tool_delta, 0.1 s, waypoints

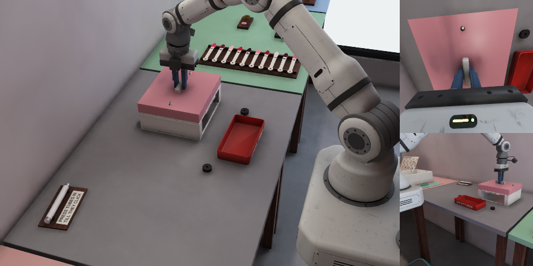R -80 871 1324, 0 100 0, 95 0 -31, 14. Base. Camera 992, -1 63 78, 100 2 0

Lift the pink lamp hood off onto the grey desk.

R500500490500500500486 B500500500
